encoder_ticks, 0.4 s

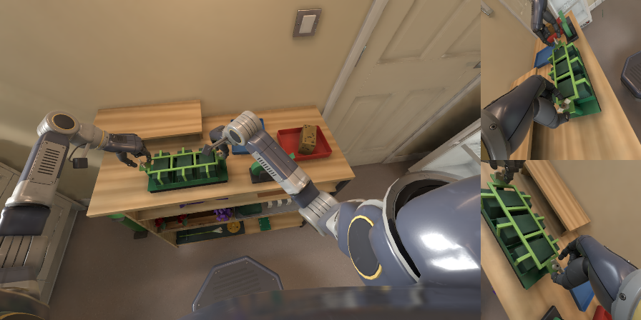R joints 21 29 -48 96 17 -78 10, 520 -65 130, 0 0 -100, 93 38 0, 19, tips 15 22 124, 15 69 126, 6 44 68, -10 41 61, -22 40 55. L joints 40 57 -59 60 82 -86 -75, 551 214 130, 0 0 -100, -12 99 0, 18, tips 15 -24 125, 15 -69 126, 7 -43 68, -10 -40 61, -22 -40 55. Torso joints 644. Base. Head -16 56. Camera 102 -19 693, 53 -15 -83, -27 -96 0
2291,2380,1502,3141,2241,1158,2163,19,15,22,124,15,69,126,6,44,68,-10,41,61,-22,40,55,2509,2696,1379,2735,2977,1072,1200,18,15,-24,125,15,-69,126,7,-43,68,-10,-40,61,-22,-40,55,644,0,0,2048,1866,2686

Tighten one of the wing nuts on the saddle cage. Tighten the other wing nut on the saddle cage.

2309,2373,1506,3163,2247,1142,2147,29,15,16,124,15,77,125,6,44,73,-10,41,63,-22,40,58,2524,2694,1381,2753,2977,1060,1206,28,15,-17,124,15,-77,125,6,-43,74,-10,-39,64,-22,-40,59,644,0,0,2048,1867,2686
